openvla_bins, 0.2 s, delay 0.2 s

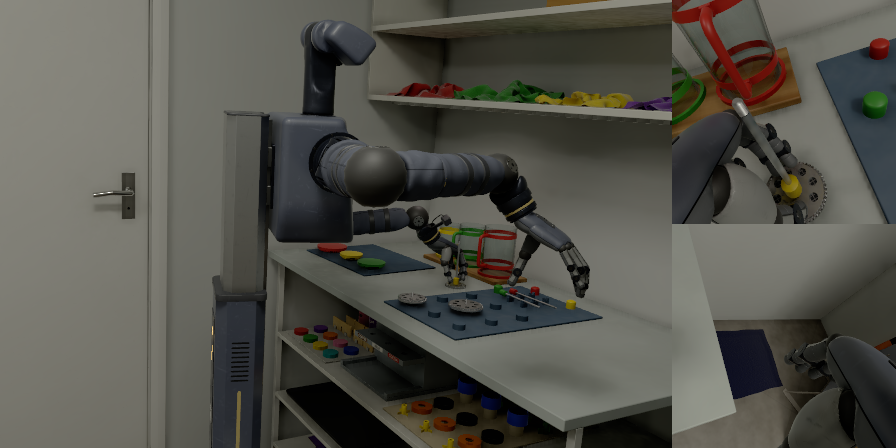R 382 110 1278, -6 98 18, 95 11 -28, 96, tips 15 -12 123, 21 106 124, 4 106 125, -13 107 122, -28 104 102. L 365 163 2139, 16 98 -9, -79 7 -61, 30, tips 15 -24 125, 24 -69 125, 6 -69 125, -10 -40 66, -22 -39 59. Base. Camera 565, 5 -98 -19

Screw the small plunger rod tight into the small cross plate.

128 128 128 128 128 128 255 128 128 128 128 128 128 128 128 128 128 128 128 128 128 128 128 128 128 128 128 128 70 128 125 127 129 131 128 128 130 128 128 128 128 128 128 128 128 128 128
